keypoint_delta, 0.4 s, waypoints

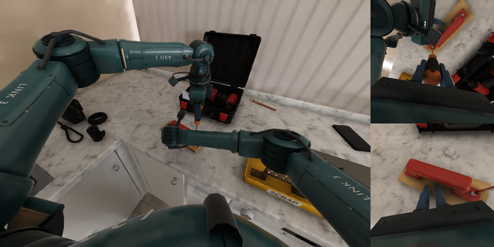R -35 482 436, 4 74 67, 100 2 -8, 14. L 49 320 406, 3 100 0, 17 0 98, 32. Base. Head 11 43. Camera 516, 0 68 73, 100 0 0

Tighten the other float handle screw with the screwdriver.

R500505501505502497496502497 L499512501491499469510499532 B500500500
